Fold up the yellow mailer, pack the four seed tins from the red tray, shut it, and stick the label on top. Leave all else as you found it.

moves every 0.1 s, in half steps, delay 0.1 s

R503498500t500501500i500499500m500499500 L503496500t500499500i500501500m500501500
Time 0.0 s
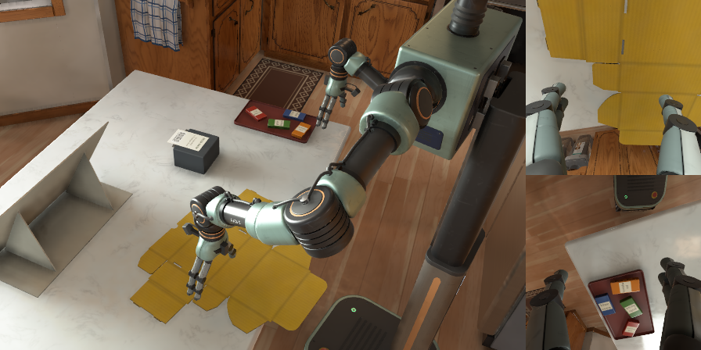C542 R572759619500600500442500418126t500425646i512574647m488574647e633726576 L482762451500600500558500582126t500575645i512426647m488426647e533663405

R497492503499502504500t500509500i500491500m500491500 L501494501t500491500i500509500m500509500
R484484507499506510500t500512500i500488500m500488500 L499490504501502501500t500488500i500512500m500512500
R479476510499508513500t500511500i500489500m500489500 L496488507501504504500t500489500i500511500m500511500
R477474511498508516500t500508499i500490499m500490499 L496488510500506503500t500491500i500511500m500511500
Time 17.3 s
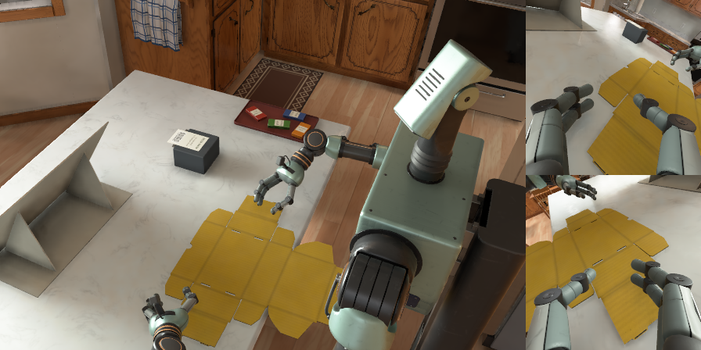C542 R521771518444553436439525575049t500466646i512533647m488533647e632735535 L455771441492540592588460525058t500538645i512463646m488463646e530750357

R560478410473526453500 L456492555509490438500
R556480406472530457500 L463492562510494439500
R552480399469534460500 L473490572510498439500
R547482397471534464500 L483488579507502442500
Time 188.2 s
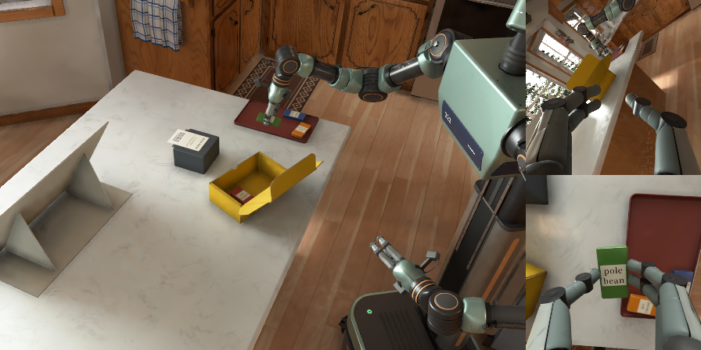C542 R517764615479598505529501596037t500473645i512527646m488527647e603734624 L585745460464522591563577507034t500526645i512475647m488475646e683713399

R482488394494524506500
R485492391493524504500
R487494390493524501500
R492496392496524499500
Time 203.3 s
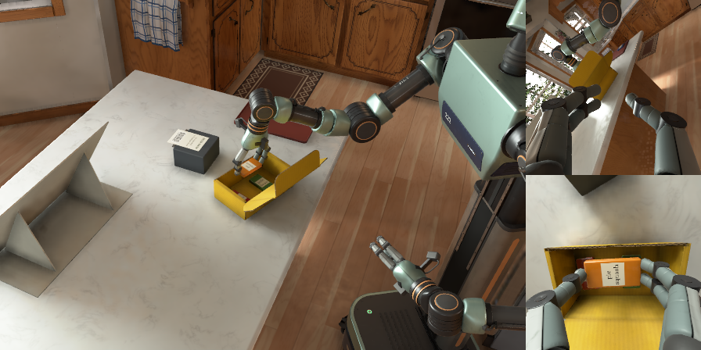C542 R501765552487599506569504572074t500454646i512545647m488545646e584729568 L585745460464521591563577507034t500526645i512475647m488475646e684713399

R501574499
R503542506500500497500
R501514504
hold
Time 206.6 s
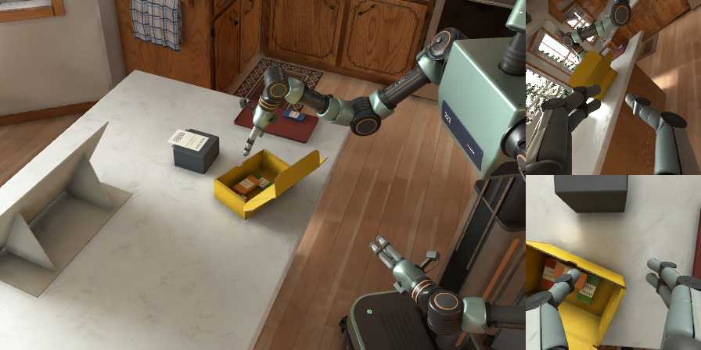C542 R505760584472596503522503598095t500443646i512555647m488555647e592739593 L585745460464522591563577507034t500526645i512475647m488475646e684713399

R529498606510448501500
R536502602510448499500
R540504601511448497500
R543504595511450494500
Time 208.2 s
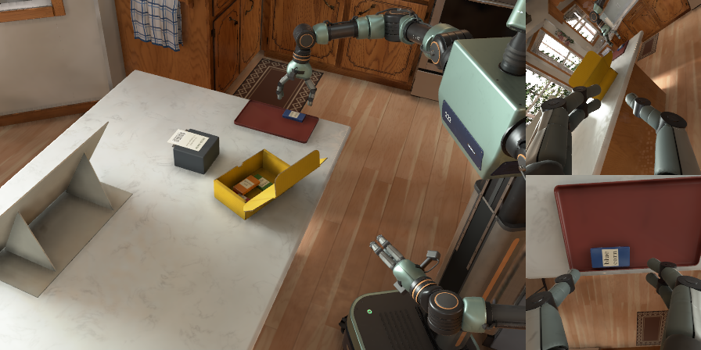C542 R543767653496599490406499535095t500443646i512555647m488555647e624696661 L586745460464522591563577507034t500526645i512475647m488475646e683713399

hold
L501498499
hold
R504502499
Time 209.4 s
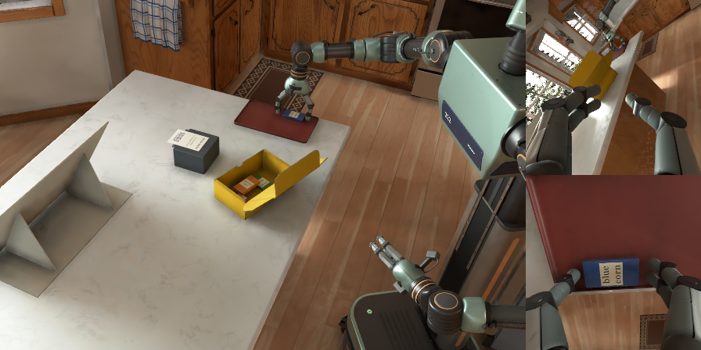C542 R542782649496599490408500538095t500443646i512555647m488556647e623714653 L585745460464522591563577507034t500526645i512475647m488475646e683713399

hold
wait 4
R500498500
hold
hold
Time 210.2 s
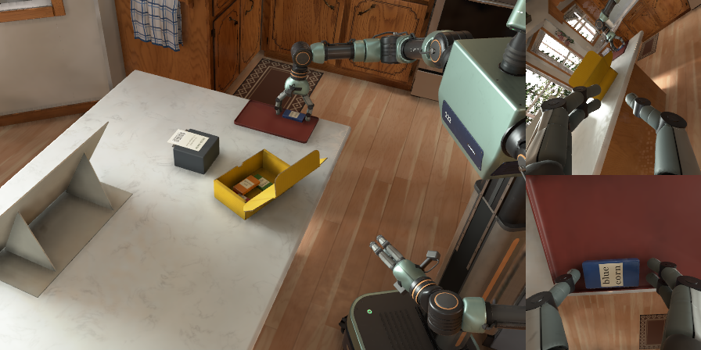C542 R542782649496599490408500538095t500443646i512555647m488556647e623714653 L585745460464522591563577507034t500526645i512475647m488475646e683713399

R503498500
hold
Rt500511500i500493500m500492500
Rt500514500i500489500m500488500
Ri500489500m500488500
Ri500490500m500490500
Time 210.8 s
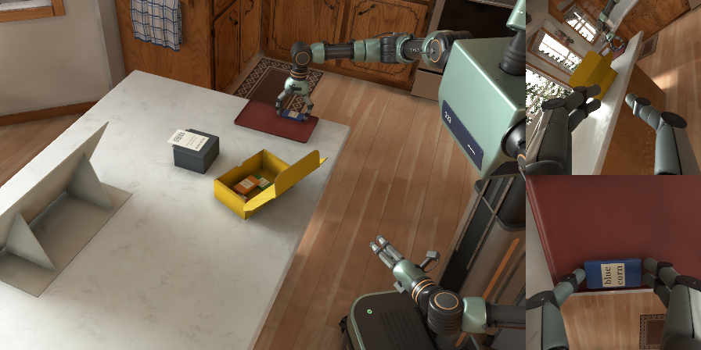C542 R542782649496599490408500538078t500453646i512548647m488548647e623714653 L585745460464522591563577507034t500526645i512475647m488475646e683713399

Rt500497500i500498500m500497500
Rt500509500i500491500m500490500
Rt500521498i500484499m500483499
Rt500525497i500482498m500481498
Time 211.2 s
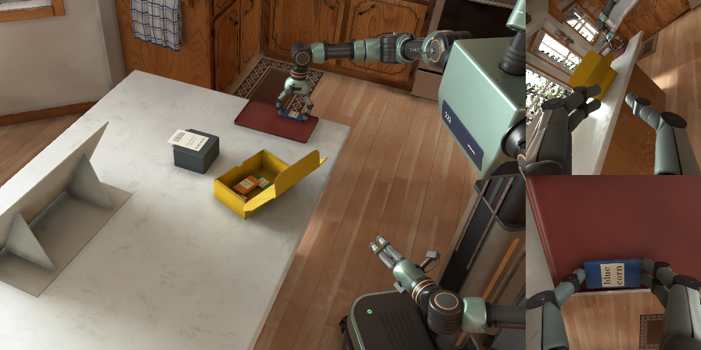C542 R542782649496599490408500538076t500452646i512545647m488545647e623714653 L585745460464522591563577507034t500526645i512475647m488475646e683713399

Rt500528495i500478497m500477497
Rt500529495
Ri500478497m500477497
Rt500528495
hold
R503494500
R503486500
R503474500
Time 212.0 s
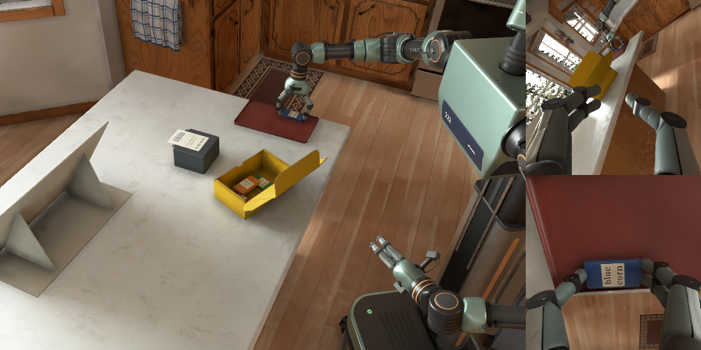C542 R542782649496599490408500538074t500454646i512545647m488545647e623714653 L585745460464522591563577507034t500526645i512475647m488475646e683713399

R501460499
R490450484500510503500
R471442459501528507500
R457444436501542510500
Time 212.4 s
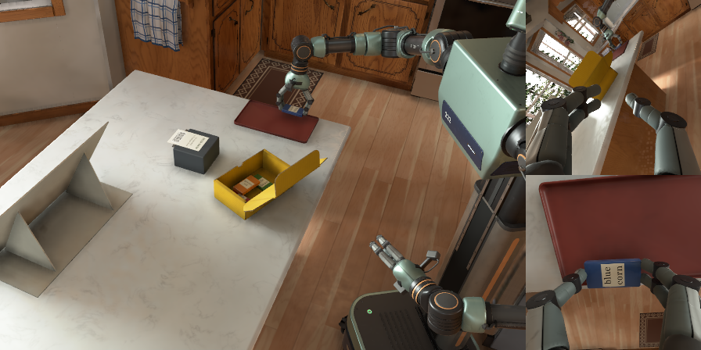C542 R541775648495599491409499541074t500454646i512545647m488545647e623709656 L585745460464522591563577507034t500526645i512475647m488475646e683713399

R452458423500548511500
R452472420499548510500
R452474420497548511500
R454476419496548510500
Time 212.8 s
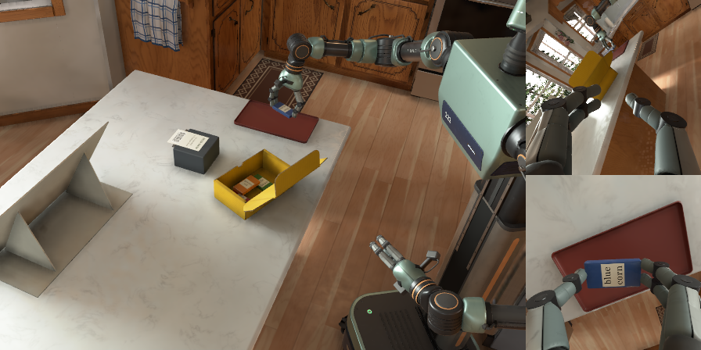C542 R530766634485599494427493568074t500454646i512545647m488545647e617718649 L585745460464522591563577507034t500526645i512475647m488475646e683713399

R455478418496548510500
R460482413496548507500
R467486409493550504500
R472492406491550503500
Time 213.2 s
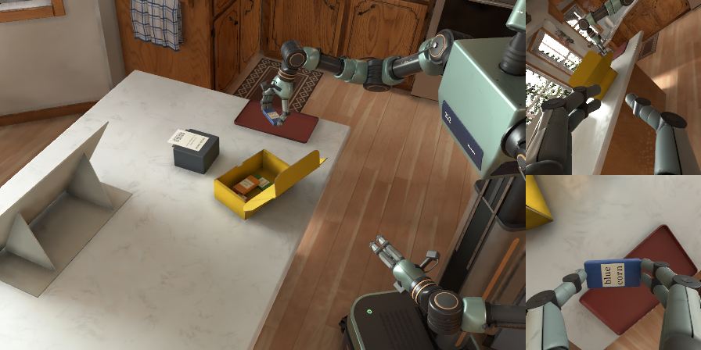C542 R520761617478597498455492589074t500454646i512545647m488545647e607731632 L585745460464522591563577507034t500526645i512475647m488475646e683713399

R474494405491548503500
R475496406491546503500
R475496406490546501500
R478496404490548501500
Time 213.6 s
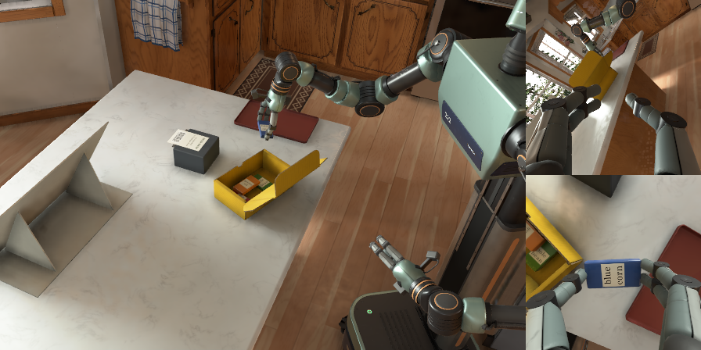C542 R514760597476597500489497599074t500454646i512545647m488545647e598739610 L585745460464522591563577507034t500526645i512475647m488475646e683713399

R481496404490548501500
R488498402493548499500
R494498400493548496500
R499498397493548493500
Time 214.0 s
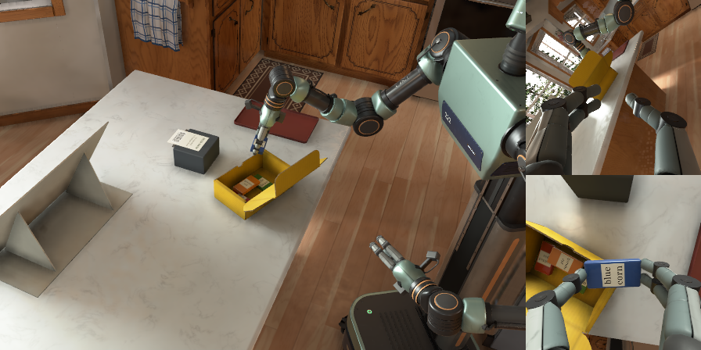C542 R509760576476597502525504597074t500454646i512545647m488545647e593740587 L585745460464522591563577507034t500526645i512475647m488475646e683713399

R501498398493548493500
R501508401494548491500
R501522407494544491500
R502548431497532491500
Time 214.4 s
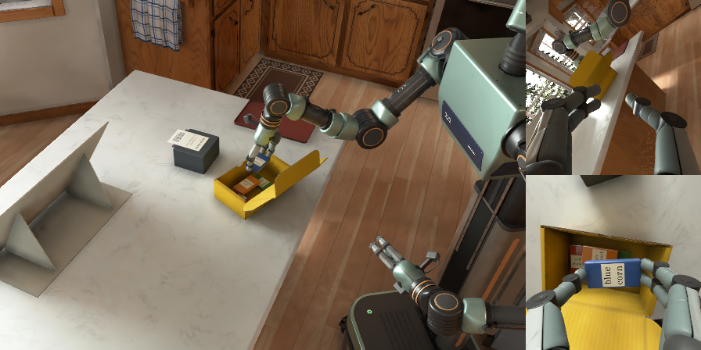C542 R509761554483598505557506582074t500454646i512545647m488545647e590735567 L585745460464522591563577507034t500526645i512475647m488475646e683713399

R500580466500518489500
R501586493501506490500
R500556503
R501524504500500500500
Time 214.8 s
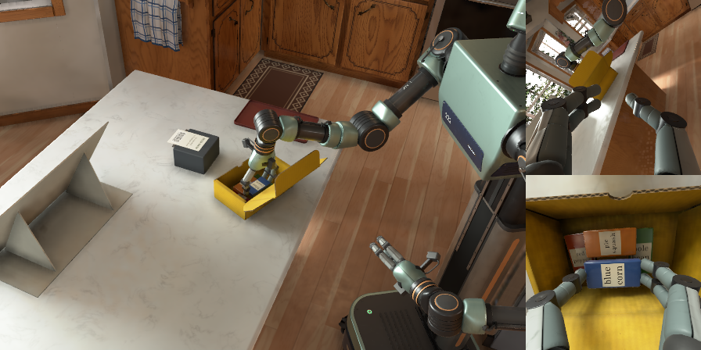C542 R509775544492599507570501572074t500454646i512545647m488545647e589732561 L585745460464521591563577507034t500526645i512475647m488475646e683713399

R503506503500500500500
hold
hold
hold
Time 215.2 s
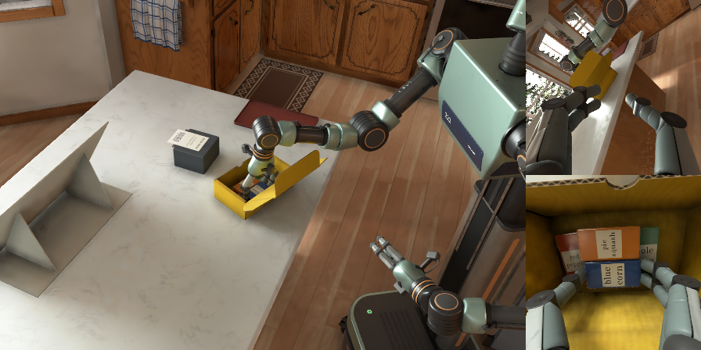C542 R509779544492599507570500572074t500454646i512545647m488545647e589732561 L585745460464521591563577507034t500526645i512475647m488475646e684713399

hold
hold
R501498504
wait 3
Rt500514499i500489499m500488499
Rt500499500i500500501m500500501
Rt500499500i500502500m500502500
Rt500498500i500503500m500503500
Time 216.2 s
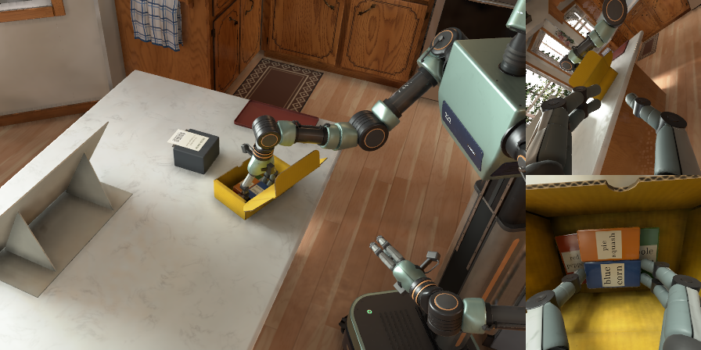C542 R508779544492599507570500572077t500452646i512546647m488546647e589732562 L585745460464522591563577507034t500526645i512475647m488475646e683713399

Rt500497500i500503500m500504500
Rt500493500i500507500m500507500
hold
hold
hold
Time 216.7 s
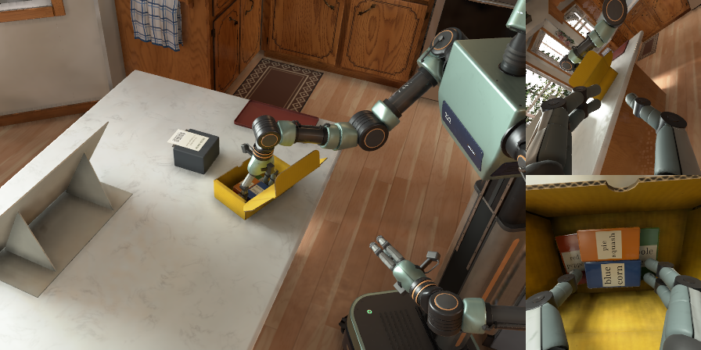C542 R508779545492599507570500572090t500445646i512553647m488553647e589732562 L585745460464522591563577507034t500526645i512475647m488475646e683713399

hold
R503494503
R503486503
R503466503499500501500 L506514489500502500500
R503440503497500508500 L512542466500504497500
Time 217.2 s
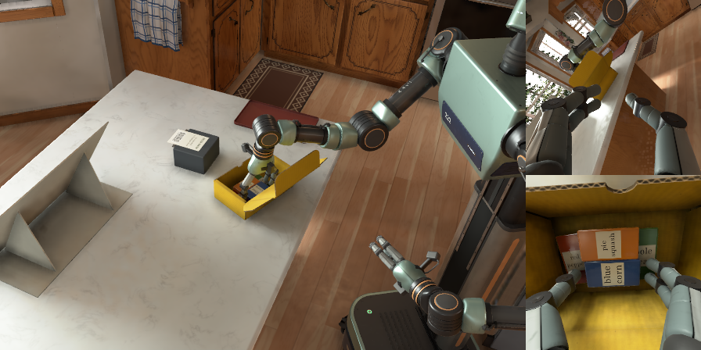C542 R509778545492599507570500572092t500445646i512554647m488554647e589732561 L585745460464522591563577507034t500526645i512475647m488475646e683713399

R503422503496500513500 L514562449500506494500
R504418501496500513500 L517568444500508494500
R501416499493486510500 L519570445500508494500
R494418494487460507500 L519572448501508493500
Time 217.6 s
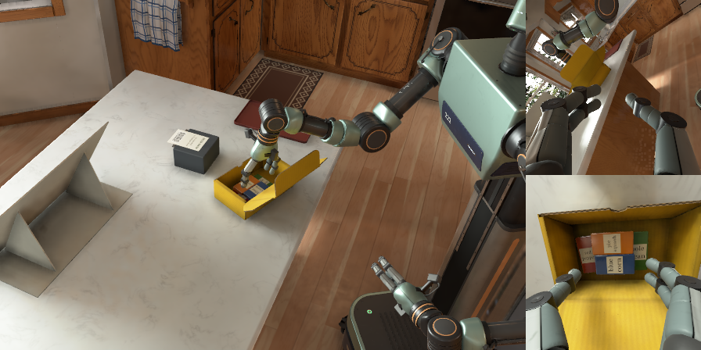C542 R509763545485599505569507572092t500445646i512554647m488554647e590732560 L588757450468522592565575505034t500526645i512475647m488475646e683722404

R492434497483440506500 L514556460500506494500
R493462507482434507500 L507526482
R498486521483434508500
R503502528484434513500
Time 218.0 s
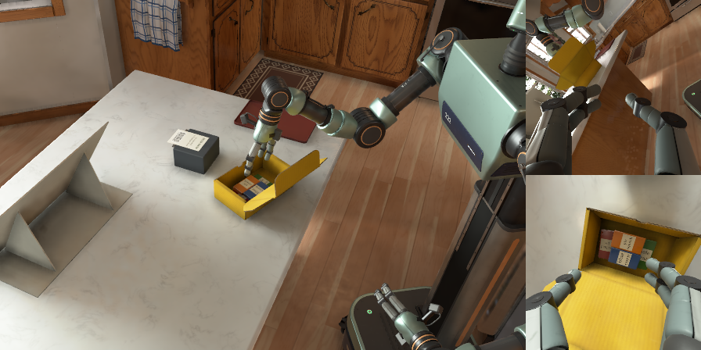C542 R507750543481597488539519590092t500445646i512554647m488554647e587731565 L590768441473522594568573503034t500526645i512475647m488475646e679730409

R508510531484434515500
R512516535484434518500
R515520538484436521500
R521520538484438524500
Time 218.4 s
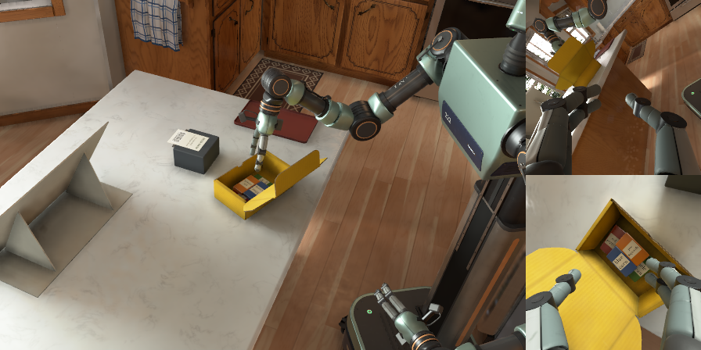C542 R508752549481593468489530595092t500445646i512554647m488554647e588735580 L591768441473523594568573502034t500526645i512475647m488475646e679729409

R528520540486438525500
R534520540486440528500
R539518540483440531500
R545514540483440534500
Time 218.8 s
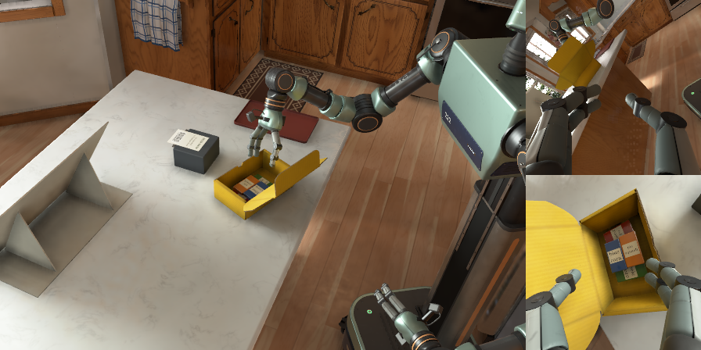C542 R513756556483585451444533576092t500445646i512554647m488554647e595740596 L590768441473523593568573502034t500526645i512475647m488475646e679729409

R549510539483442534500
R556508537481444535500
R559504534479448538500
R565498532479448541500
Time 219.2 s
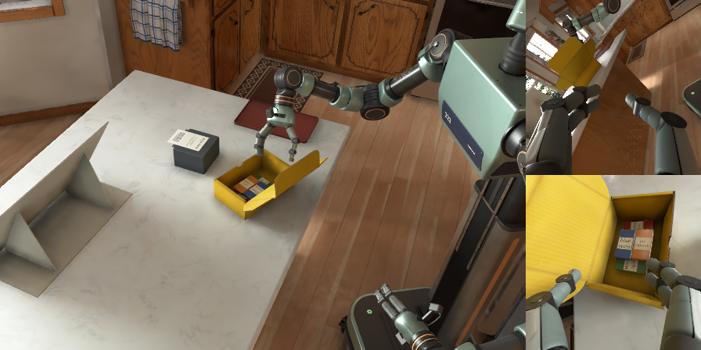C542 R523759564487575435412521542092t500445646i512554647m488554647e605741615 L590768442473523593568573502034t500526645i512475647m488475646e679729409

R568492529477450542500
R573490529473452544500
R575486525471456545500
R579482520470458549500
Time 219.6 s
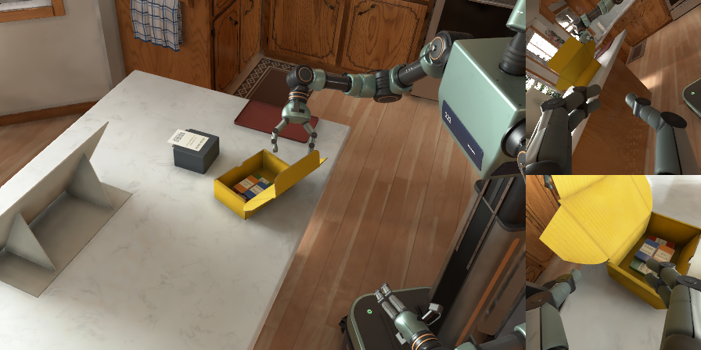C542 R538758569493559420400495505092t500445646i512554647m488554647e619736633 L590768442473523593568573502034t500526645i512475647m488475646e679729409

R579482515470464549500
R583486510467470552500
R585504498469476554500
R589528482470482555500
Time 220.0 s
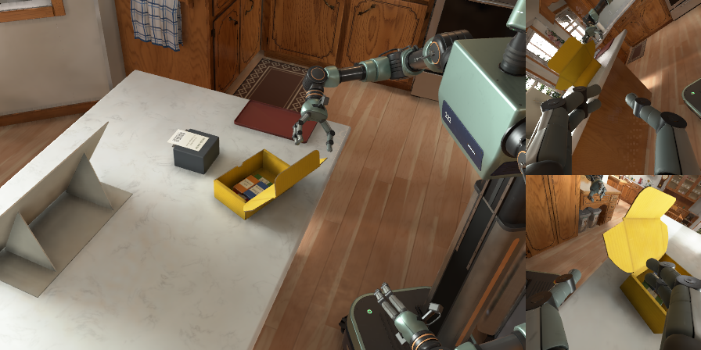C542 R554754572497539408410458485092t500445646i512554647m488554647e632724649 L590768442473523593568573502034t500526645i512475647m488475646e678730409

R585552461477486548500
R571568441487488532500
R548558444496490518500
R521528470
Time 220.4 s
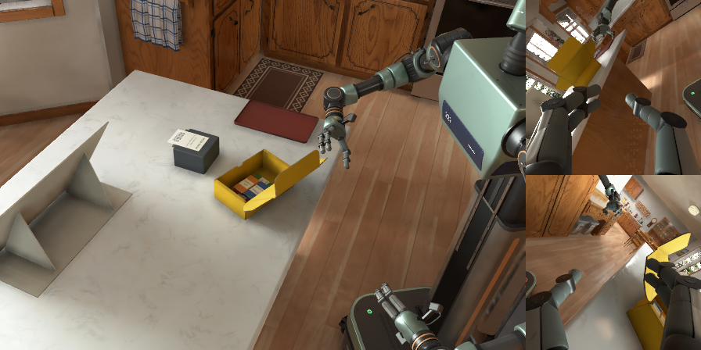C542 R572764565497523403431429485092t500444646i512554647m488554647e646730645 L591768442473523593568573502034t500526645i512475647m488475646e678730409

hold
hold
R503498503
R503498500
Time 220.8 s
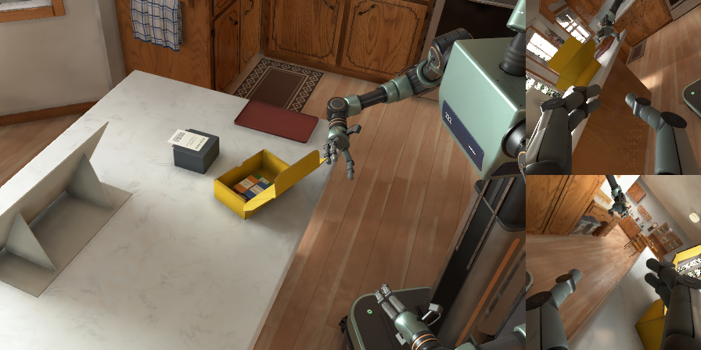C542 R574768561499523403434427484092t500445646i512554647m488554647e648735640 L590768441473523593568573502034t500526645i512475647m488475646e678730409

hold
R503488500e500492500 L503490500e500490500
R501474501e500474500 L503474500e500476500
R501458501e499460501 L503456503e501460499
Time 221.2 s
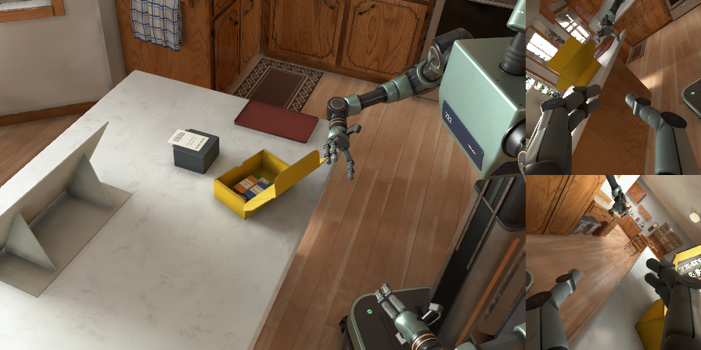C542 R574767560499523403434427484092t500445646i512554647m488554647e648734640 L590768442473523593568573502034t500526645i512475647m488475646e678729409

R501448501e500452506 L503446503e501452496
R503446503e499450507 L503444500e501450496
R503450503e499452504 L503450500e500454497
R503454500e500456500 L501454501e500456500
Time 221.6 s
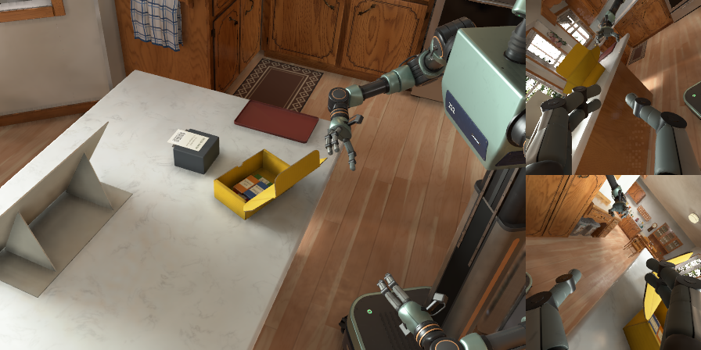C542 R574757561499523403434427484092t500445646i512554647m488554647e648725641 L591757442473523594568573502034t500526645i512475647m488475646e679719409

R503456500e501458499 L501456501e499458501
R503464500e501464493 L503464500e497464506
R501476501e501476490 L503476500e496476507
hold
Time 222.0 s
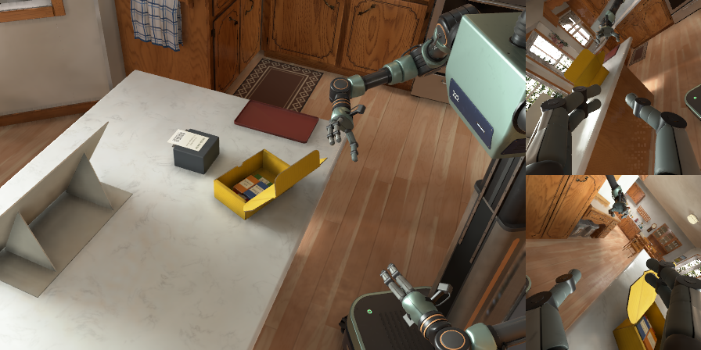C542 R574748561499523403434427484092t500445646i512554647m488554647e648715641 L591748442473523593568573502034t500526645i512475647m488475646e679710409

L501498501
hold
R503498500
hold
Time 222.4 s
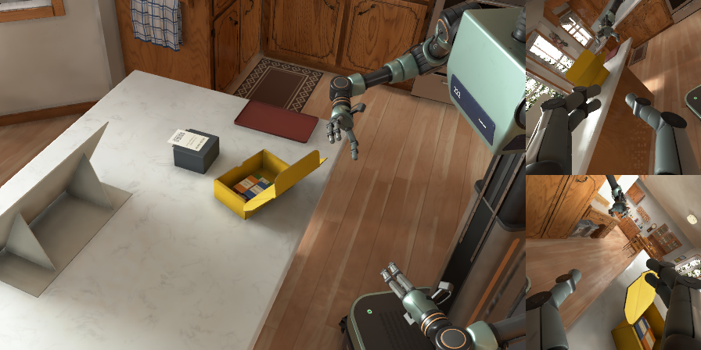C542 R574747561499523403434427484092t500445646i512554647m488554647e648714640 L590748442473523593568573502034t500526645i512475647m488475646e678709410

B501502497
B504506490
B507512479
B511518468
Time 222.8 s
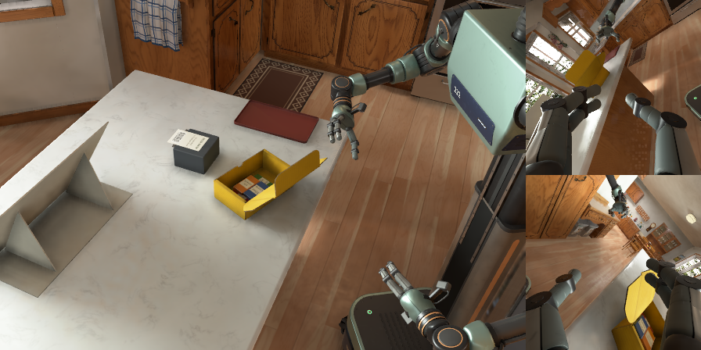C542 R575747562496522403433427486092t500445646i512554647m488554647e651714638 L587747442475523594568573500034t500526645i512475647m488475646e674709407

B515524458
B519529450
B522534441
B525538432
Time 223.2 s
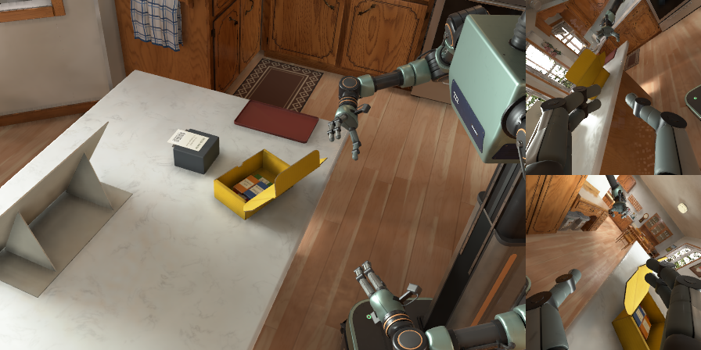C542 R574747562485523404432427494092t500445646i512554647m488554647e658714631 L573748442487523596568573492034t500526645i512475647m488475646e659709398

B527540427
B529543422
B530544420
B531545419
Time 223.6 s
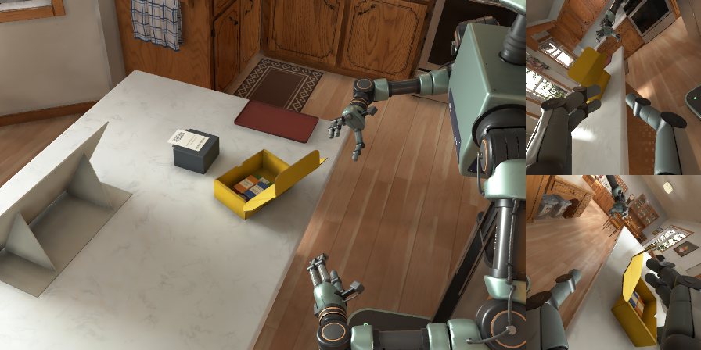C542 R574747563464523409432427509092t500445646i512554647m488554647e671714613 L547748446508523597564573478034t500526645i512475647m488475646e622709385

B532545417
B530544420
B530543421
B527540428
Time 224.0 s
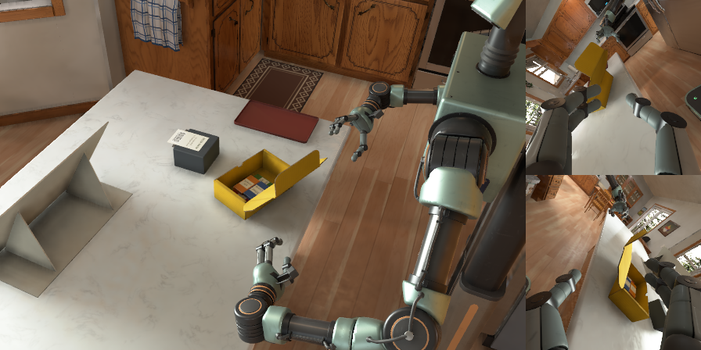C542 R574747564443523421436427525092t500445646i512554647m488554647e680714590 L520748457531523592557573463034t500526645i512475647m488475646e578709381

B525537433
B523535438
B519530447
B516525456
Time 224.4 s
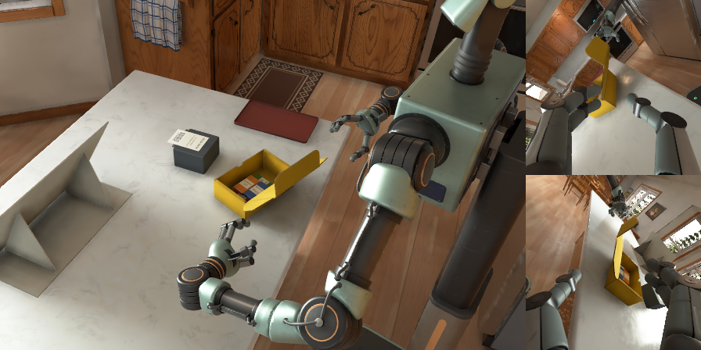C542 R574747565429523433442427536092t500445646i512554647m488554647e683714569 L500748471548523585549573452034t500526645i512475647m488475646e542709385

B512519465
B508514475
B504507487
hold
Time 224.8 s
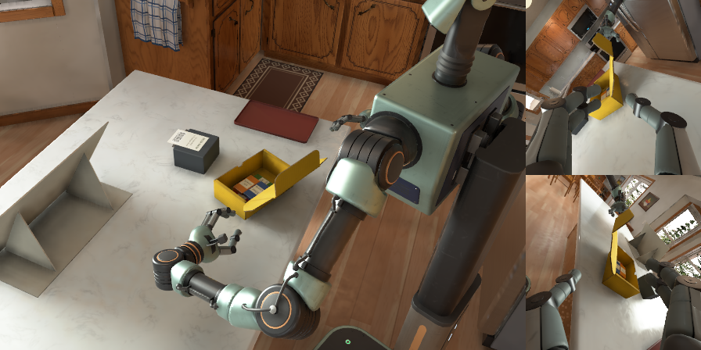C542 R575748566423523440446427542092t500445646i512554647m488554647e684714558 L492748479556523580544573448034t500526645i512475647m488475646e523709390

L506496500500500500500
hold
L500498500
hold
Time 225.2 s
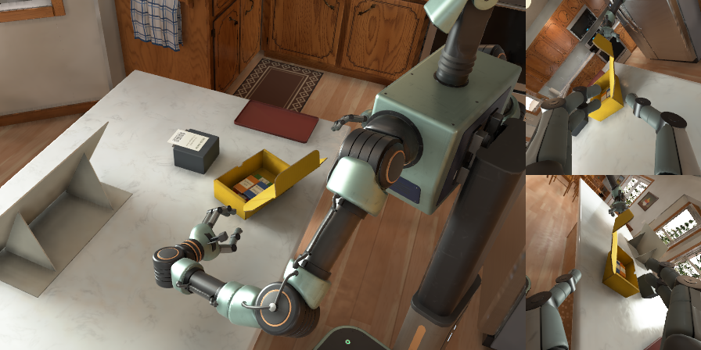C542 R576747566423523440446427542092t500445646i512554647m488554647e684714557 L493747479556523579544573448034t500526645i512475647m488475646e522709390

hold
hold
hold
hold
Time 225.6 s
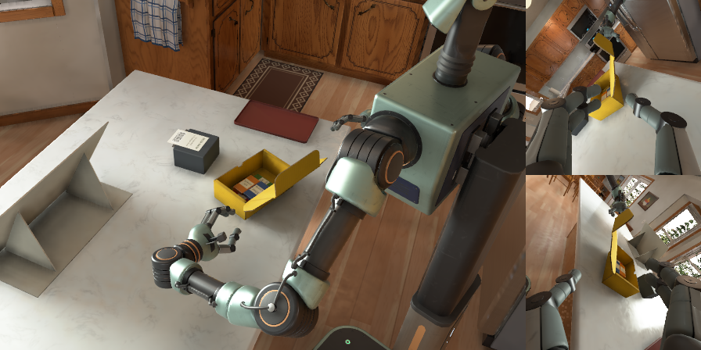C542 R575748566423523440446427542092t500445646i512554647m488554647e684714557 L492748479556523579544573448034t500526645i512475647m488475646e522709391

R494502491t500509500i500494500m500493500 L510500510t500495500i500505500m500504500
R483504486t500514500i500490500m500489500 L517504520
R476506479i500490500m500489500 L521506527t500495500i500505500m500504500
R473508476i500489500m500489500 L522508531t500499500i500501500m500500501
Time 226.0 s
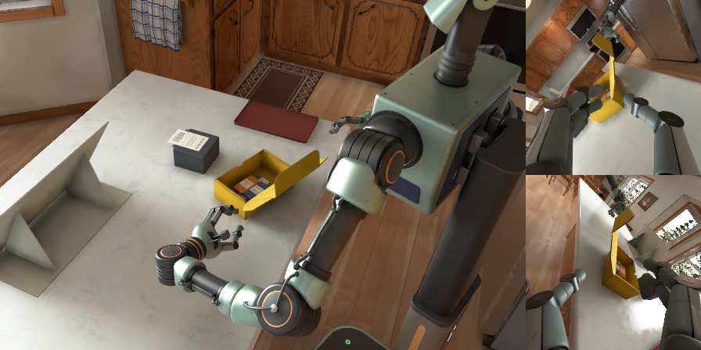C542 R573748564423523440446427542076t500454646i512548647m488547647e682717555 L494748482556523579544573448027t500522645i512478647m488478646e523711391

R470510476i500489500m500488500 L527508536501500501500t500495498i500504499m500503499
R470510476501500501500t500502500i500489500m500488500 L527508536t500499500i500502500m500503500
R472510474t500504500i500488500m500488500 L527508536t500497499i500503499m500503499
R473508476t500511500i500488500m500488500 L525508534t500494499i500505499m500505499
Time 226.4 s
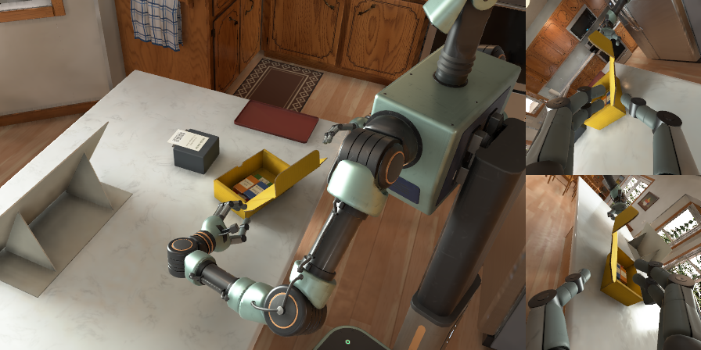C542 R566751559423522440446427542059t500459646i512536647m488534647e675724548 L499751490556522580544573448021t500519645i512481646m488480646e526716395

R472508474500502500500t500512500i500487500m500487500 L527508536t500501500i500499500m500499500
R472510474t500512500i500488500m500494500 L527508536t500502501m500500501
R475508477t500512500i500493500m500494500 L524506530
R479506481t500503499i500496499m500496499 L521506524501500501500i500499501
